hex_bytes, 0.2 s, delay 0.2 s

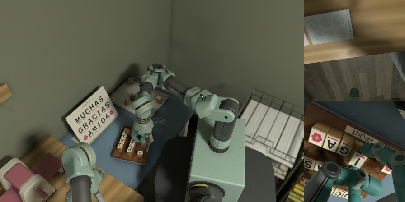R -39 1093 770, 0 100 0, -29 0 -96, 28, tips 0 27 106, 17 8 148, -18 10 147. L -203 913 411, 0 100 0, 23 0 97, 142, tips 0 82 147, 71 -41 147, -71 -41 147. Base. Camera 1161, 0 73 68, 100 0 0

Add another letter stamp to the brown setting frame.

7F87FB818800800800E7E800800800800800800800800800800800800800800800000800800800800800800800800800800800800
